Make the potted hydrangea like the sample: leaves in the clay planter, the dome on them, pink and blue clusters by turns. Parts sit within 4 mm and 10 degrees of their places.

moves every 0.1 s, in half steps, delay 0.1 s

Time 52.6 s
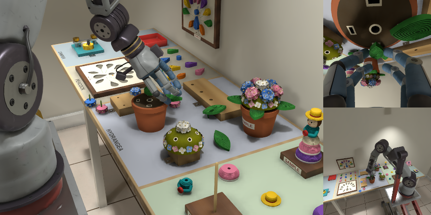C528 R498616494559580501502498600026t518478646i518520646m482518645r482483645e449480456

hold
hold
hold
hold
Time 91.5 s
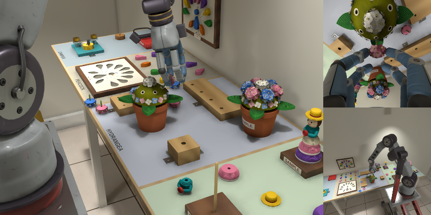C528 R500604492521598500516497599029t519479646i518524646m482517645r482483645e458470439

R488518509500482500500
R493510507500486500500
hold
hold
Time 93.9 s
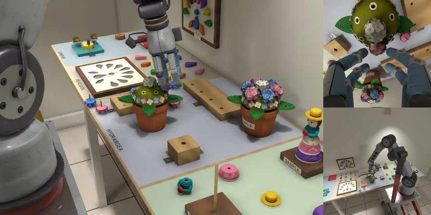C528 R498605493521598502506497600035t519475647i518526646m482525647r482475647e457470440

R471454548498498485500
R449478568496498479500
R438506582497498475500
R432528585497498470500
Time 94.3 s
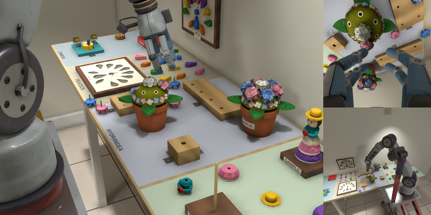C528 R493597502530595501505498600035t519475647i518526646m482525647r482475647e450468441

R434540581498498468500
R439554577497498470500
R445562572499498471500
R453570562498498476500
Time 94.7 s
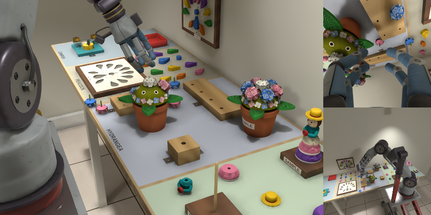C528 R479605520550586499503499600035t519475647i518526646m482525647r482475647e438480459

R460568550498498480500
R474554535498500487500
R485532521501500494500
R495514509
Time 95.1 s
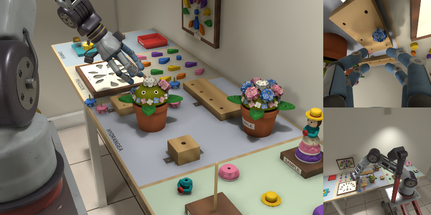C528 R471618532563578498503501600035t519475647i518526646m482525647r482475647e430496473

hold
hold
R504510500t500498500i500501500m500502500r500498500
R507522500501500503500t500497500i500503500m500504500r500496500
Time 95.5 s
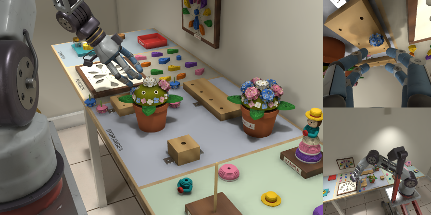C528 R470620533563577499503500600035t519475647i518526646m482525647r482475647e429498474

R512536500500500504500
R514540499500500504500m500502500r500498500
R514534499
R508520498
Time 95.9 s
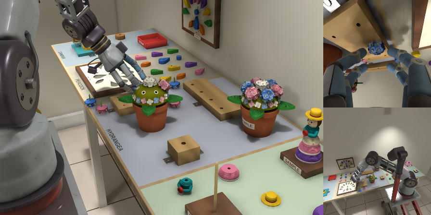C528 R473628533561579499503500600041t519472647i518529646m482528647r482472647e431502476

R503510499
Rt500499500
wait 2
Rt500503501i500497501m500496500r500504500
Rt500504501i500496501m500495500r500505500
